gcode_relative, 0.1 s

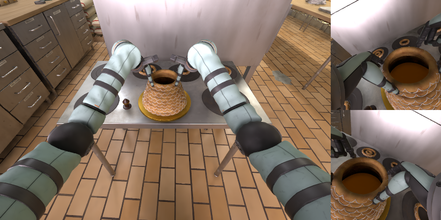R 750 -50 151, 5 38 -93, 99 -13 1, 51, tips 9 -4 105, 11 82 106, 6 37 53. L 750 57 149, 5 -37 -93, -99 -13 0, 52, tips 9 4 105, 11 -83 106, 5 -38 52. Base. Head 0 33. Camera 205 0 517, 69 0 -72, 0 -100 0

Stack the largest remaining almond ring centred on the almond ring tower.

T1 G91 G1 X0.0 Y0.0 Z0.0 A0.0 B0.0 C0.0 S35.7
T2 G91 G1 X0.0 Y0.0 Z0.0 A0.0 B0.0 C0.0 S36.7
